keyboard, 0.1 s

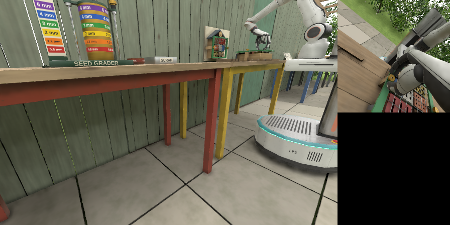R 951 -113 1571, 3 100 -5, 63 -6 -77, 33, tips 22 39 177, 34 93 178, 9 94 178, -14 57 91, -30 55 83. Base. Camera 807, -1 33 94, 100 2 0

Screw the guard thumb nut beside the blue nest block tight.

> r1 s1 q11 x1
